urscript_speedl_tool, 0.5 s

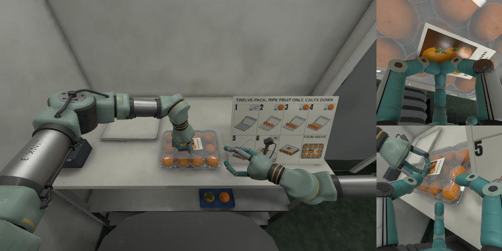R 161 502 344, -66 33 67, 46 89 2, 59, tips 0 -38 147, 33 19 147, -33 19 147. L -8 569 417, 14 99 0, 49 -7 87, 0, tips 0 8 131, 6 -3 131, -8 -2 132. Base. Head 0 45. Camera 626, 0 71 70, 100 0 0

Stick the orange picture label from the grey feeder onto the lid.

speedl(in_tool([0.000, 0.000, 0.000, 0.00, 0.00, 0.00]), a=5) # right
rq_move(148) # right
set_thumb([0.000, 0.000, 0.000]) # right
set_index([0.000, 0.000, 0.000]) # right
set_middle([0.000, 0.000, 0.000]) # right
speedl(in_tool([0.058, 0.041, -0.005, 0.00, 0.00, 0.00]), a=5) # left
rq_move(255) # left
set_thumb([0.000, -0.003, -0.002]) # left
set_index([-0.004, 0.002, -0.003]) # left
set_middle([0.004, 0.001, -0.003]) # left
set_base([0.000, 0.000, 0.000])
set_head([0.00, 0.00])
